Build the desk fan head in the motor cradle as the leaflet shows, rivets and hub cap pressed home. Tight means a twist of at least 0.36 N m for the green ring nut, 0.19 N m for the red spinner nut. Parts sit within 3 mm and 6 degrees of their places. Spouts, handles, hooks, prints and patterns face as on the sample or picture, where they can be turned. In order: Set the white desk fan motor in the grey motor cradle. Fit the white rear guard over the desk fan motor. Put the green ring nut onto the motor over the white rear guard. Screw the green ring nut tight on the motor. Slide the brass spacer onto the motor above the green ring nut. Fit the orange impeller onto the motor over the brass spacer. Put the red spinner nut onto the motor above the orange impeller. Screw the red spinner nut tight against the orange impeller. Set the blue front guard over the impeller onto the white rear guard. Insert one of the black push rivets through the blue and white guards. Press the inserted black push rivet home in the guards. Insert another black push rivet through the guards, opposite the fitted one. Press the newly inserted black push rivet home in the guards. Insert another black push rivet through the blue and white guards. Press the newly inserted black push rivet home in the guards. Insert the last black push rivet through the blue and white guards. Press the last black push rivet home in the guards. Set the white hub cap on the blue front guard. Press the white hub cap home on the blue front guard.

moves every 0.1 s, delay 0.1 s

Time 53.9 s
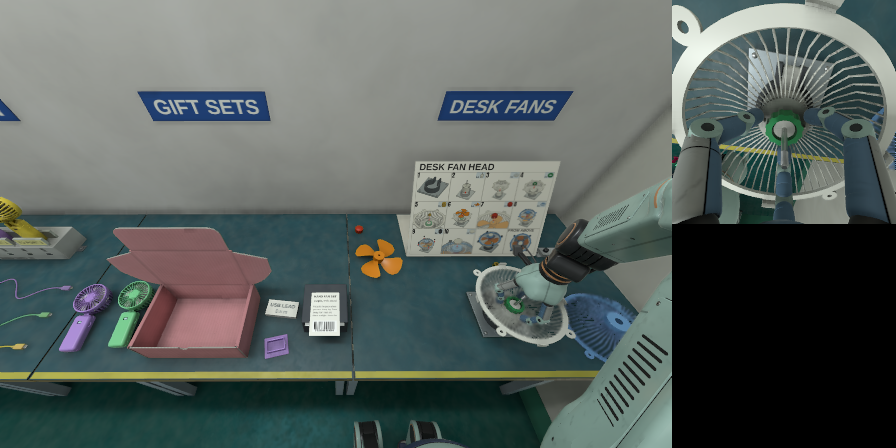C548 R620649322501600501597499475053t500465647i530517647m470518647e582520279

R500500500500448500500
R500500500500449501500
R500500500500449501500
R500500500500449500500
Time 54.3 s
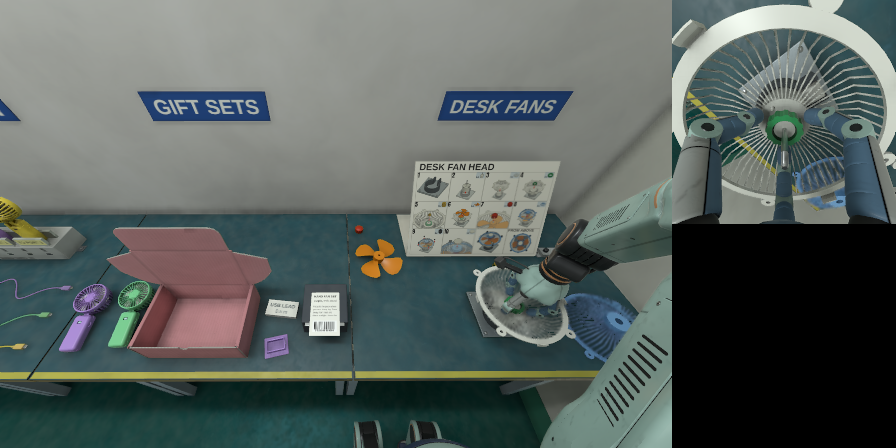C548 R620649322500600501586499552053t500465647i530517647m470518647e582520279

R500500500500449500500
R500499500500449500500
R501500500501449500500
R500500500501449500500
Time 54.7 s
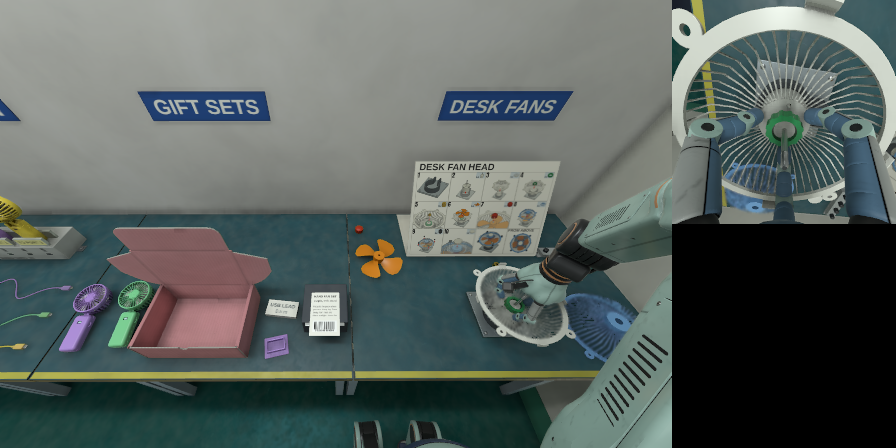C548 R620649322500600501525499597053t500465647i530517647m470518647e582520279

R500500500500449500500
R500500500500448500500
R500500500500448500500
R500500500500448499500
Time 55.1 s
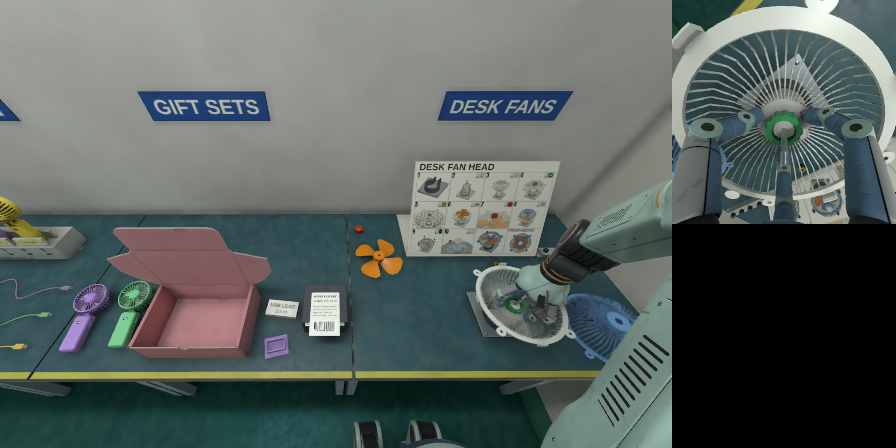C548 R620649322500600501450499586053t500465647i530517647m470518647e582520279

R500500500500448499500
R500500500500449500500
R500499500500449500500
R500500500500449500500
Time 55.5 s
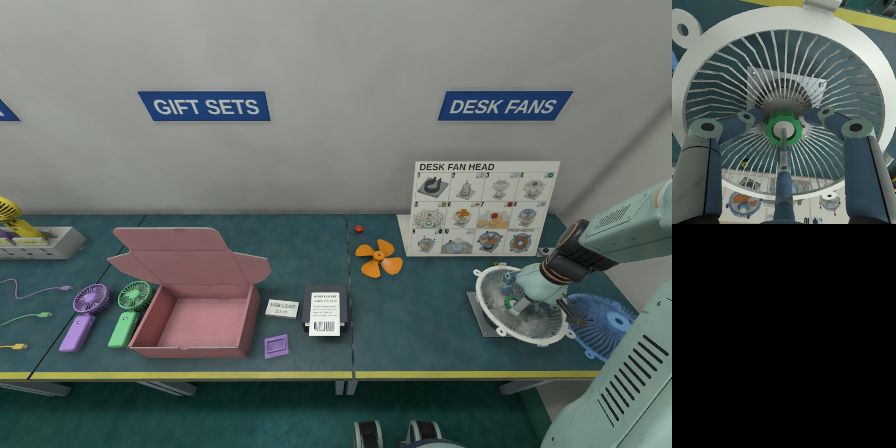C548 R620649322500600501403500525053t500465647i530517647m470518647e582520279

R500500500500448500500
R500500500500452500500
R500500500500470500500
hold
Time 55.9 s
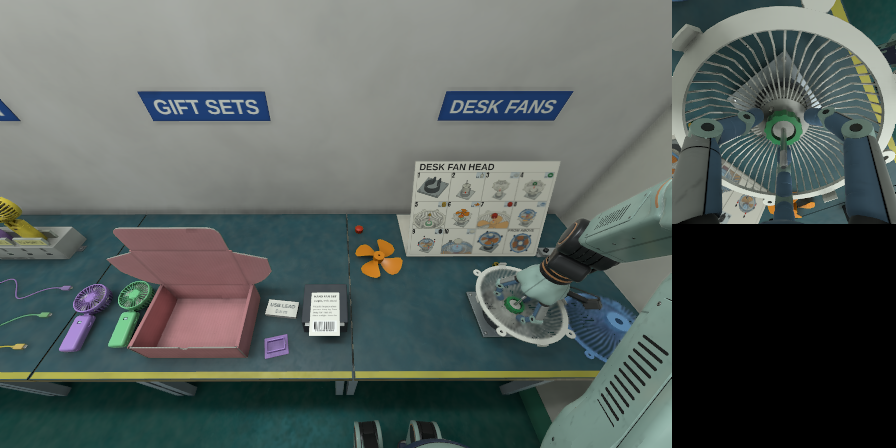C548 R620649322500600501412501452053t500465647i530517647m470518647e582520279

R500500500501498500500
hold
hold
Rt500505500i495497500m505497500
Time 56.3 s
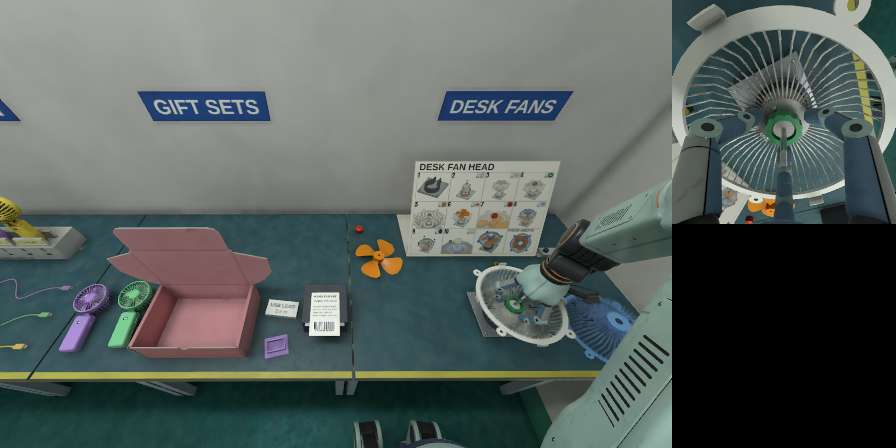C548 R620649322500600501417501444053t500465647i530517647m470518647e582520279

hold
Rt500505500m505497500
Rt500505500i495497500m505497500
Rt500505500i495497500m505497500
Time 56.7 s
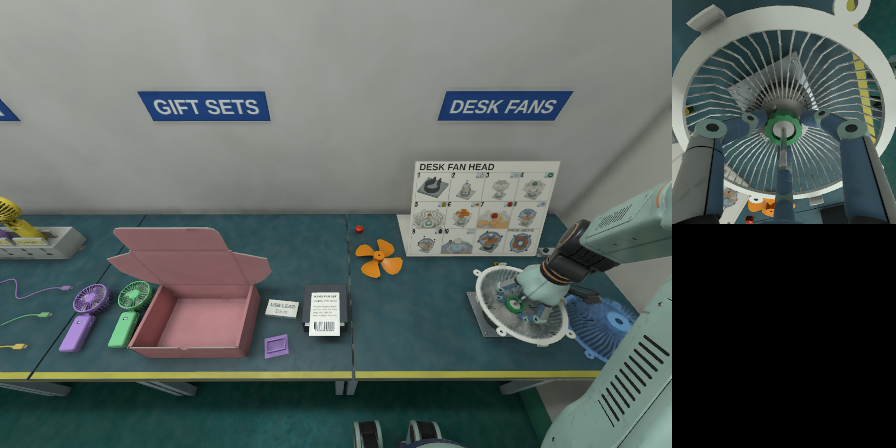C548 R620649322500600501417501444043t500470647i525515647m474515647e582520278

Rt500501499i499499499m502499499
Rt500507497i492495496m509495496
Rt500513495i484490492m517490492
Rt500517493i479488489m521487489
Ri480488490
Rm520488490
Rt500516494
hold
R500499500500504500500
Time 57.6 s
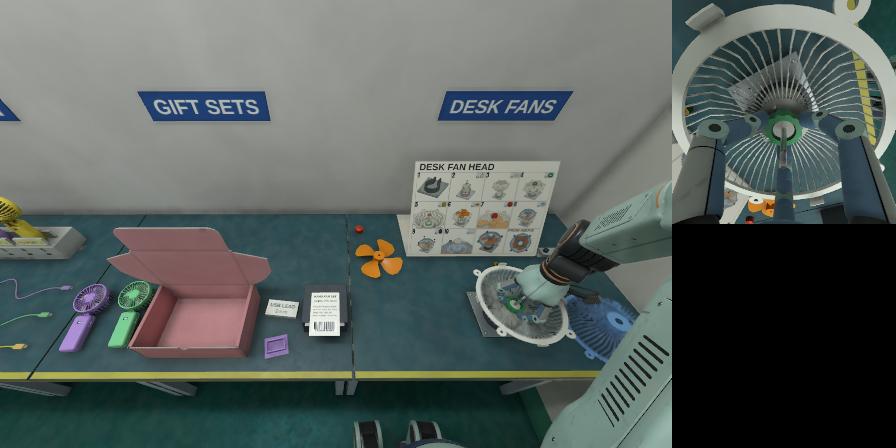C548 R620649322500600501417501444038t500473646i523514646m477514646e582520279

R500499500499522500500
R500499500499541500500
R500499500500550500500
R500499500500552500500
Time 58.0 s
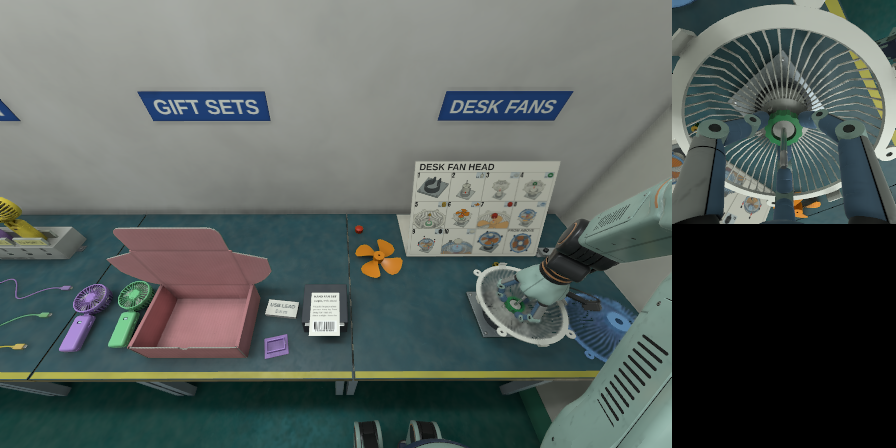C548 R620649322500600501404501473038t500473646i523513646m477514646e582520279

R500499500500551500500
R500499500500551500500
R500499500500552500500
R500500499500553500500
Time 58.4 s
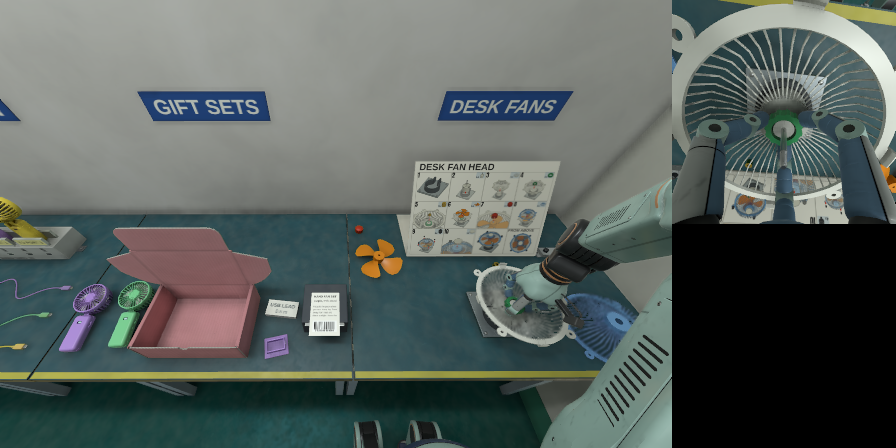C548 R620649322501600501412500548038t500473646i523513646m477514646e582520279

R500500499500552500500
R500499500500551501500i478491490m518486490
R500500500500552501500i477495491m516482490
R500500500500552500500t500514495i479495492m514483492
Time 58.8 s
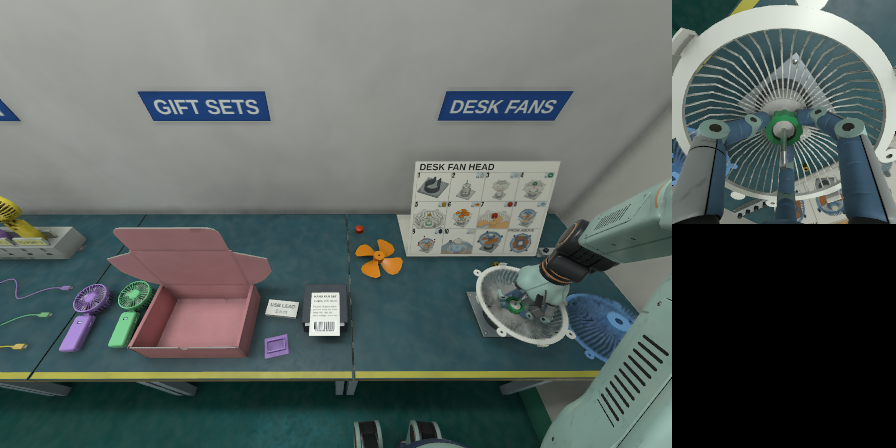C548 R620649322500600501472499596038t500473646i524510646m479517646e582520279

R500499500500551500500t500515494i478493491m517483490
R500500500500551500500
R500500500500552500500i481492491
R500500499500552500500m517481490
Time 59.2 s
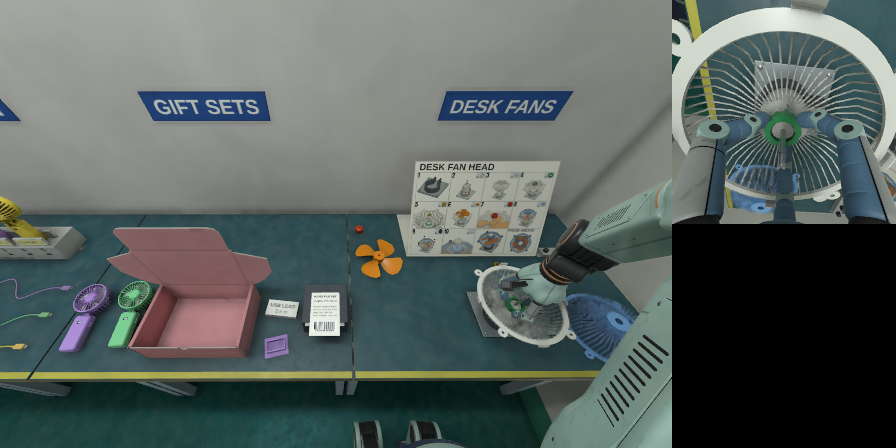C548 R620649322501600501548499588038t500473646i522512646m478517646e582520279

R500500499500551501500t500513495i482496493m513483492
R500500499500552501500t500512496i484497494m511484493
R500500499500552500500t500513495i483495493m515483492
R500500499500552500500t500515494i482493492m518482490
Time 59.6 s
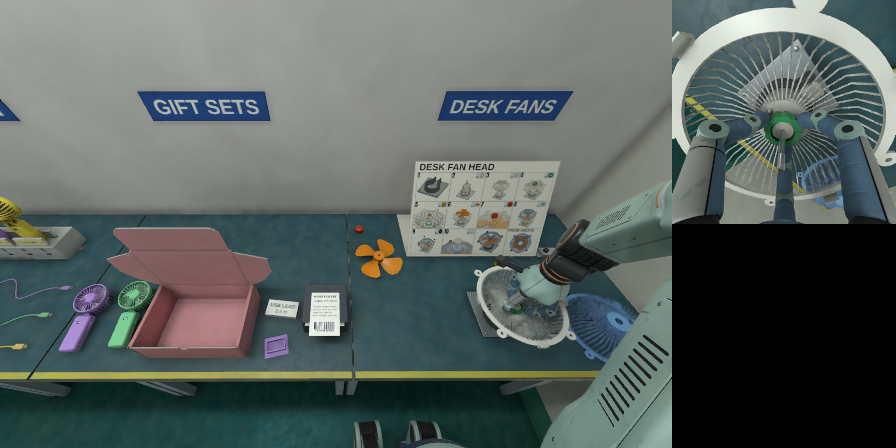C548 R620649322500600501596499528038t500473646i522513646m476515646e582520279

R500500499500552500500t500516494i482492492m520482489
R500500500500552500500
R499500500500552500500m520483489
R499500499500552500500
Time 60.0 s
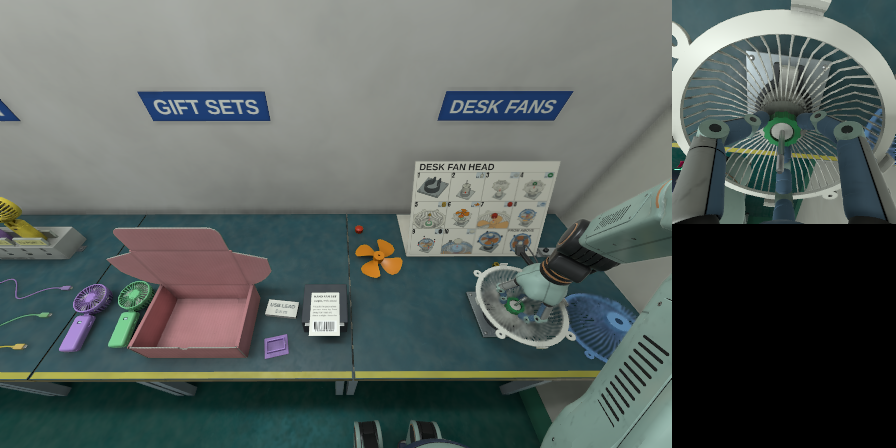C548 R620649322501600501588500453038t500472646i520513646m475514647e582520279

R500500499500552501500
R500500500499552501500i481496492
R499501500499552500500i478501492m519481489
R499501499500552500500
